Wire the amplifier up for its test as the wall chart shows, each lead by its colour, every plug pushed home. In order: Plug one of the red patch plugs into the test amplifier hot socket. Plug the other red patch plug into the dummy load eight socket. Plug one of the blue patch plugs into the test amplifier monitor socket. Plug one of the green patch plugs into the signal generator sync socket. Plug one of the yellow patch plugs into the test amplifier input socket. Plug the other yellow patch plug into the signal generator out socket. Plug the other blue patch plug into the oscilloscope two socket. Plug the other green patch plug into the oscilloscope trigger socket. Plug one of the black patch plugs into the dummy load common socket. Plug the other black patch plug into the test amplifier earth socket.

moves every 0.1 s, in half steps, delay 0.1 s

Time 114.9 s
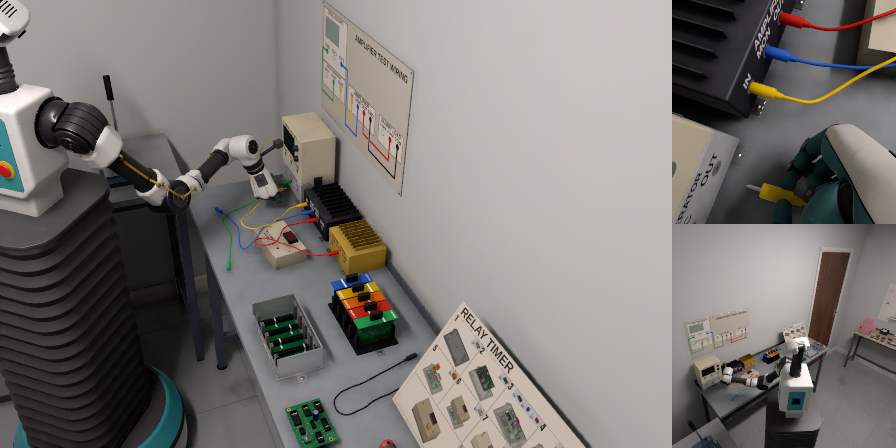C535 R461792704524571566532558425001t517535606i519557608m507545563r490543556l478542551e390748629

R520516507
R512504503t501506497i501494497
Rt501504498i501496498
Rt500503499i500497499m500499501r500500501l500500501
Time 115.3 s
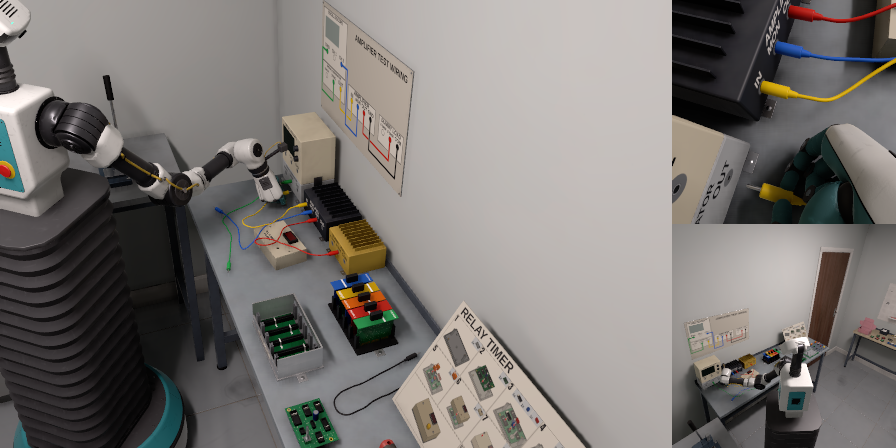C535 R465796706527571565530557424001t517535606i519557608m507545563r490543556l478542551e390746634

Rm500499502r500499501l501499501
Rr500499502l501499502
Ri501496498m500500502
hold
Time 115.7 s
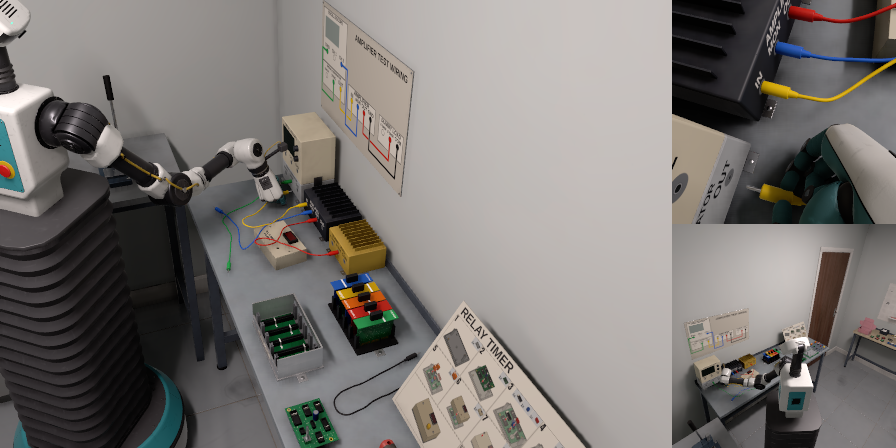C535 R465796706527571565530557424001t517535607i518557608m507544565r490542558l479541553e390745634

R500496498
hold
hold
R498496500
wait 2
